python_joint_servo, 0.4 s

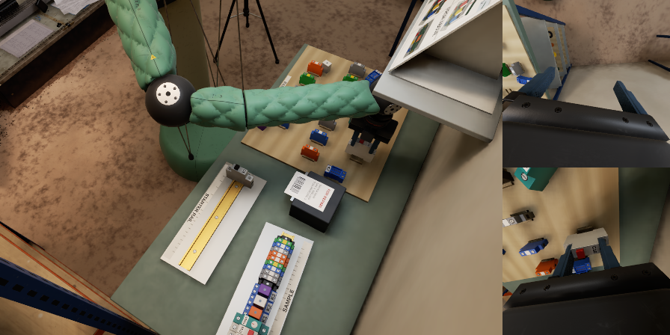R joints 64 20 -76 79 -115 89 -53, 862 -1 87, 0 0 -100, 95 32 0, 44. L joints 6 106 -25 129 91 -65 34, 499 548 253, 0 0 -100, 0 100 0, 110. Torso joints 867. Base. Camera 1075 -625 953, -37 34 -86, 67 74 0
right.servo_j([1.120, 0.358, -1.320, 1.382, -2.007, 1.560, -0.926])
right.gripper.move(0.044)
left.servo_j([0.102, 1.851, -0.434, 2.244, 1.591, -1.140, 0.599])
left.gripper.move(0.110)
torso.move(0.867)
base.move(0.000, 0.000, 0.000)

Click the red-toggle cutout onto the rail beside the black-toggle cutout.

right.servo_j([1.124, 0.500, -1.278, 1.566, -1.968, 1.623, -0.901])
right.gripper.move(0.036)
left.servo_j([0.101, 1.851, -0.434, 2.245, 1.590, -1.140, 0.600])
